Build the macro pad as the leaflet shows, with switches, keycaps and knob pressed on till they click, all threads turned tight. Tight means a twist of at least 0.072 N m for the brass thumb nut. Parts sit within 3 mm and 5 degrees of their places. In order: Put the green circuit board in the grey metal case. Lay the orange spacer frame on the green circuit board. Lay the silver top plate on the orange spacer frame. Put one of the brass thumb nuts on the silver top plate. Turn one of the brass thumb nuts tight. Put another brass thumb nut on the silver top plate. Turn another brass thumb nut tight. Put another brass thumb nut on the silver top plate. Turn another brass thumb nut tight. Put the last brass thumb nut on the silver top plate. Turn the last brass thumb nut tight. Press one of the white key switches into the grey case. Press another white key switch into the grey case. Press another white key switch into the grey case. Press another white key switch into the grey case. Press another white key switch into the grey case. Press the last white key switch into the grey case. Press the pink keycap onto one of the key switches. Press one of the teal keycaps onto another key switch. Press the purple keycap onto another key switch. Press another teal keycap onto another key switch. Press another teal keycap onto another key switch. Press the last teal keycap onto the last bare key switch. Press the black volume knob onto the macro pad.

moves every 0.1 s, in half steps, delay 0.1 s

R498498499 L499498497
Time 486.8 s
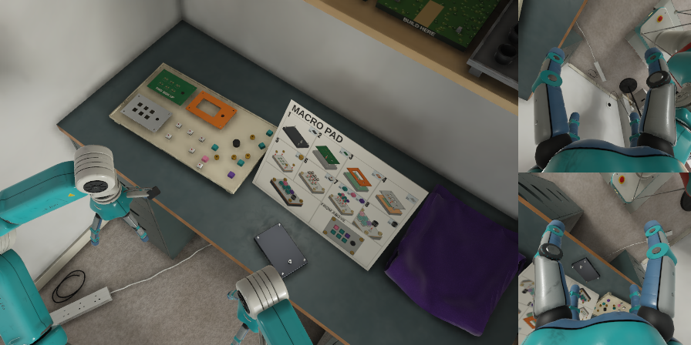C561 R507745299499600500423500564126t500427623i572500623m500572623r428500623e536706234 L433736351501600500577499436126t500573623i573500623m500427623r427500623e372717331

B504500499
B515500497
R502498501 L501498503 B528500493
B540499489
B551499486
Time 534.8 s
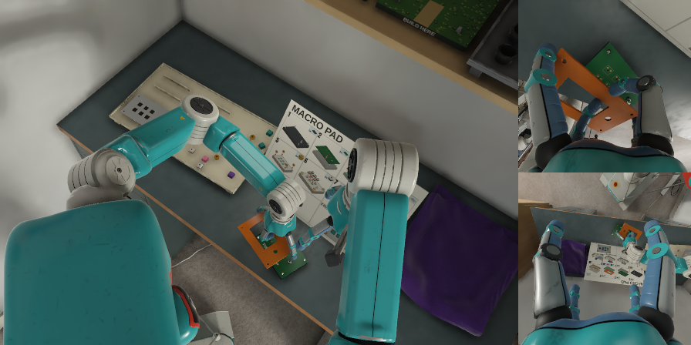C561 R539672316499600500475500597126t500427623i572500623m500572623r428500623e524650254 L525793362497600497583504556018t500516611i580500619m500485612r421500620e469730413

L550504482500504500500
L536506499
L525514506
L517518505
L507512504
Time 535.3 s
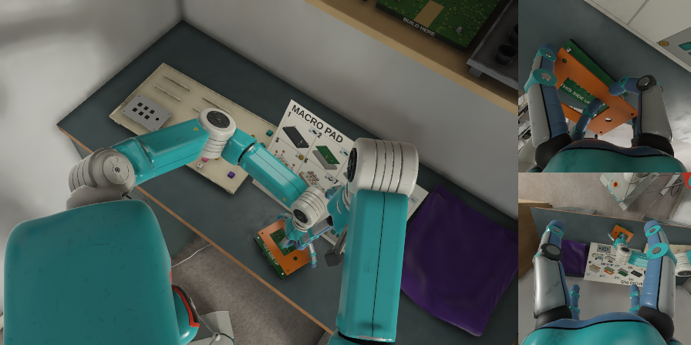C561 R539672316499600500475500597126t500427623i572500623m500572623r428500623e524650254 L536796360496600497584505554018t500517611i580500619m500486611r421500620e480731404

hold
L498498499
hold
hold
L498496499500502500500
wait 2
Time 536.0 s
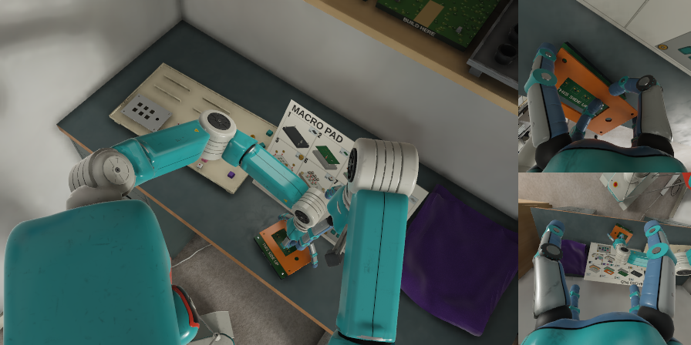C561 R539672316499600500475500597126t500427623i572500623m500572623r428500623e524650254 L537797360496600497584505554018t500517611i580500619m500486611r421500620e480732403

Lt500496498m500506497
hold
L498498499
L489504501504500495500
L479512502507502492500
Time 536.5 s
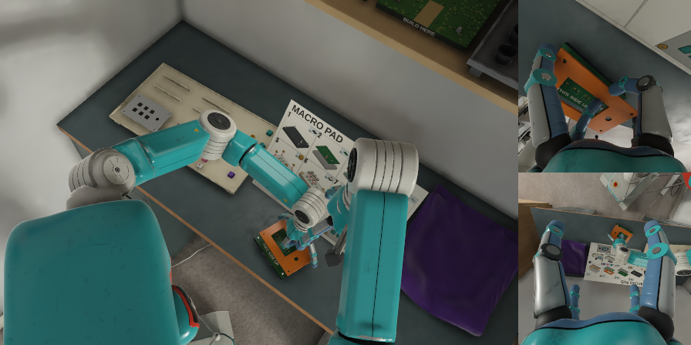C561 R539672316499600500475500597126t500427623i572500623m500572623r428500623e524650254 L537798360497600497585504553018t500517611i580500619m500486611r421500620e480732403

L480518502504502493500
L489520503
L496516501
L498510499
L498504499
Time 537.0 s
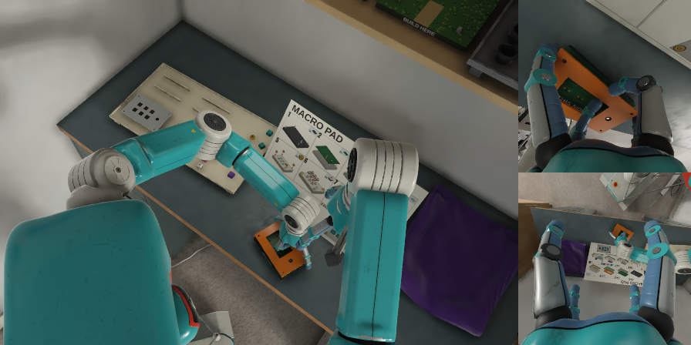C561 R539672316499600500475500597126t500427623i572500623m500572623r428500623e524650254 L534803360501600500585499553018t500517612i580500619m500486611r421500620e477734404

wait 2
L498498499
hold
L499498497
hold
L501498498
L502498501
L499498502
hold
L497498501
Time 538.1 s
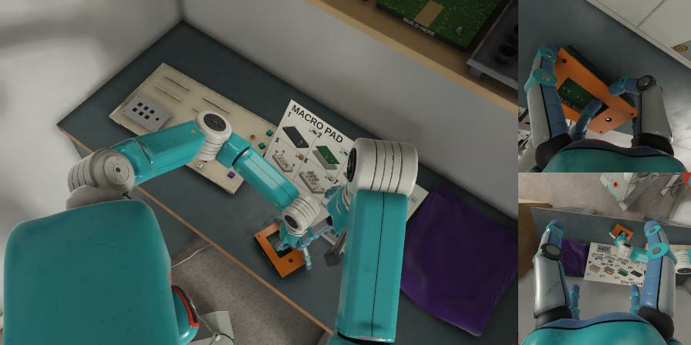C561 R539672316499600500475500597126t500427623i572500623m500572623r428500623e524650254 L534803360501600500585500553018t500517612i580500619m500486611r421500620e477734404

L496496499
hold
L499498497
L501498498
hold
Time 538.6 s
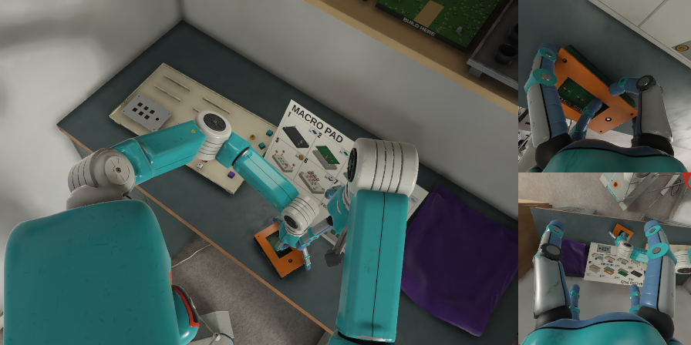C561 R539672316499600500475500597126t500427623i572500623m500572623r428500623e524650254 L533803360501600500585500553018t500517612i580500619m500486611r421500620e477734404

hold
hold
L500498500
L500500500
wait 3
L498500499
L496500501
hold
hold
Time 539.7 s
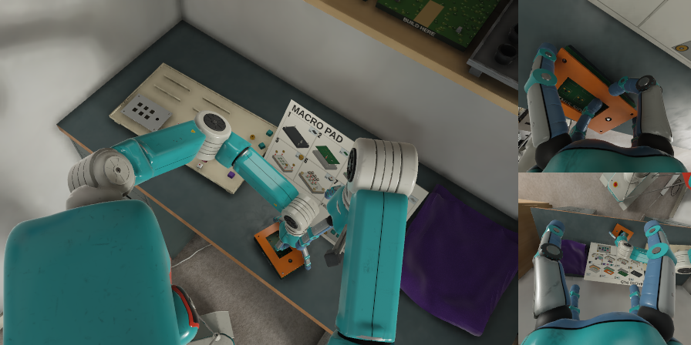C561 R539672316499600500475500597126t500427623i572500623m500572623r428500623e524650254 L533803360501600500585499553018t500517612i580500619m500486611r421500620e477734404

hold
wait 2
L498502499
L498506499
L498508499
L498506499
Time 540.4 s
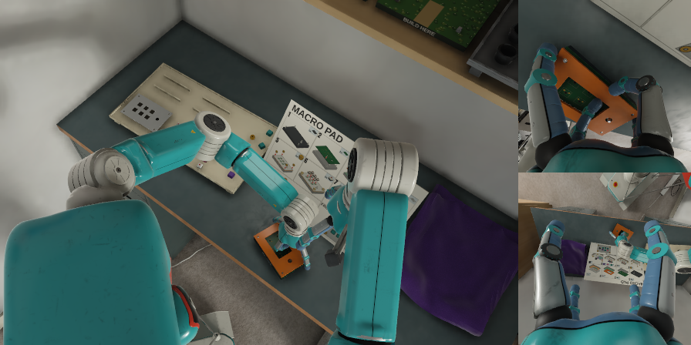C561 R539672316499600500475500597126t500427623i572500623m500572623r428500623e524650254 L533804361501600500585500553018t500517612i580500619m500486611r421500620e476735404

L498504499
Lt500497498m500504498
Lt500499499m500501499
Lt500501500m500499500
Lt500502500m500497500
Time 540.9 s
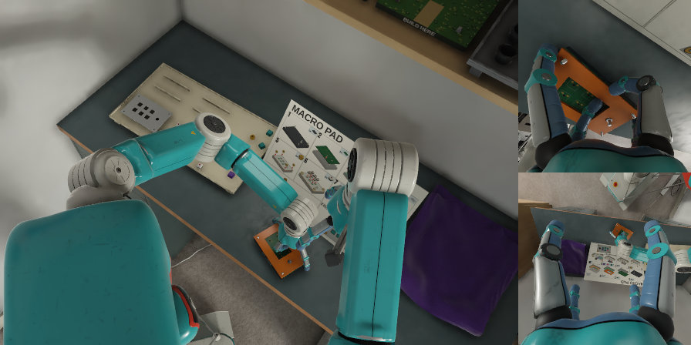C561 R539672316499600500475500597126t500427623i572500623m500572623r428500623e524650254 L533806361501600500585500553018t500517612i580500619m500486611r421500620e476736403

Lt500504500m500496500
L500496500t500505500m500495500
Lt500505500i508500496m500493500r492500496
Li512500493r487500492
Lt500501499i513500492r487500492
